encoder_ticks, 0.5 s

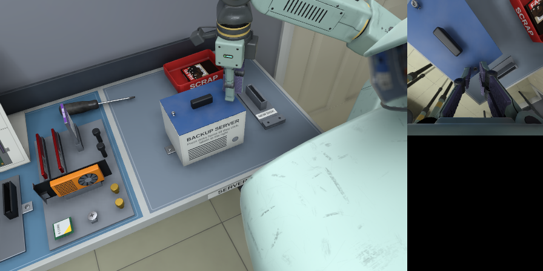R joints 64 103 -56 119 120 -111 -165, 571 -13 133, 0 0 -100, 76 -65 0, 18. Torso joints 562. Camera 104 249 611, 60 -24 -77, -42 -91 -4
2777,3222,1411,3404,3412,783,175,18,562

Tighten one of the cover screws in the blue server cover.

2809,3277,1382,3405,3442,836,423,9,561
